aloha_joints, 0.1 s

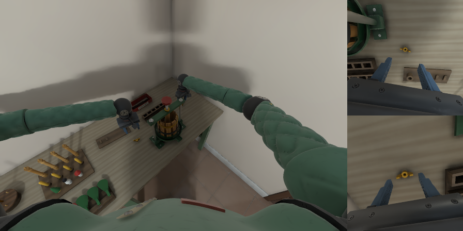R joints 59 18 -79 61 63 -76 0, 911 -65 51, 0 0 -100, -69 73 0, 62. L joints 57 57 -87 120 61 -78 93, 582 253 147, 0 0 -100, -45 89 0, 62. Torso joints 851. Base. Head 0 52. Camera 140 4 862, 61 0 -79, 0 -100 0
[0.989, 0.999, -1.517, 2.099, 1.063, -1.361, 1.619, 0.56, 1.034, 0.309, -1.377, 1.056, 1.104, -1.332, -0.002, 0.56, 0.851, 0.000, 0.000, 0.000, 0.001, 0.906]

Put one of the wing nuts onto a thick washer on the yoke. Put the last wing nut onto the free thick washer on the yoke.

[0.943, 0.976, -1.541, 2.040, 1.015, -1.304, 1.573, 0.56, 1.034, 0.309, -1.377, 1.057, 1.103, -1.332, -0.002, 0.56, 0.851, 0.000, 0.000, 0.000, 0.000, 0.904]
